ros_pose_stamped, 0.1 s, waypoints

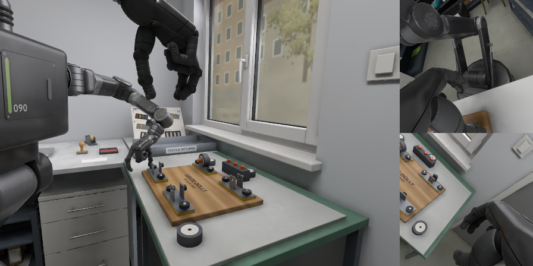R 414 -157 348, 0 0 -100, 82 58 0, 37, tips 15 21 124, 24 72 125, 6 73 125, -10 40 66, -22 39 59. L 229 350 58, 1 0 -100, 76 65 0, 74, tips 20 -3 125, 24 -92 125, 7 -93 125, -10 -40 66, -22 -39 60. Base. Camera 466 -503 335, 1 99 -15, 100 -1 2
right_pose: {position: {x: 0.4143, y: -0.1566, z: 0.3477}, orientation: {x: 0.459, y: 0.888, z: 0.000, w: 0.002}}
right_gripper: {position: 0.0368}
right_thumb: {thumb_x: 0.0148, thumb_y: 0.0209, thumb_z: 0.1244}
right_index: {index_x: 0.0235, index_y: 0.0724, index_z: 0.1255}
right_middle: {middle_x: 0.0060, middle_y: 0.0729, middle_z: 0.1249}
right_ring: {ring_x: -0.0096, ring_y: 0.0402, ring_z: 0.0657}
right_little: {little_x: -0.0216, little_y: 0.0393, little_z: 0.0590}
left_pose: {position: {x: 0.2292, y: 0.3505, z: 0.0582}, orientation: {x: 0.419, y: 0.908, z: 0.000, w: 0.005}}
left_gripper: {position: 0.0738}
left_thumb: {thumb_x: 0.0201, thumb_y: -0.0033, thumb_z: 0.1246}
left_index: {index_x: 0.0240, index_y: -0.0917, index_z: 0.1254}
left_middle: {middle_x: 0.0066, middle_y: -0.0925, middle_z: 0.1251}
left_ring: {ring_x: -0.0097, ring_y: -0.0404, ring_z: 0.0663}
left_little: {little_x: -0.0216, little_y: -0.0392, little_z: 0.0596}
base: {forward: 0.0000, left: 0.0000, turn_left: 0.000}

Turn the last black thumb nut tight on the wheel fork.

right_pose: {position: {x: 0.4159, y: -0.1576, z: 0.3470}, orientation: {x: 0.462, y: 0.887, z: -0.001, w: -0.001}}
right_gripper: {position: 0.0367}
right_thumb: {thumb_x: 0.0144, thumb_y: 0.0209, thumb_z: 0.1242}
right_index: {index_x: 0.0247, index_y: 0.0714, index_z: 0.1251}
right_middle: {middle_x: 0.0061, middle_y: 0.0722, middle_z: 0.1250}
right_little: {little_x: -0.0213, little_y: 0.0393, little_z: 0.0587}
left_pose: {position: {x: 0.2624, y: 0.3487, z: 0.0565}, orientation: {x: 0.420, y: 0.908, z: -0.003, w: 0.001}}
left_gripper: {position: 0.0755}
left_thumb: {thumb_x: 0.0157, thumb_y: -0.0014, thumb_z: 0.1246}
left_index: {index_x: 0.0239, index_y: -0.0919, index_z: 0.1254}
left_middle: {middle_x: 0.0065, middle_y: -0.0927, middle_z: 0.1251}
left_ring: {ring_x: -0.0098, ring_y: -0.0407, ring_z: 0.0655}
left_little: {little_x: -0.0210, little_y: -0.0392, little_z: 0.0585}
base: {forward: 0.0002, left: 0.0000, turn_left: 0.000}
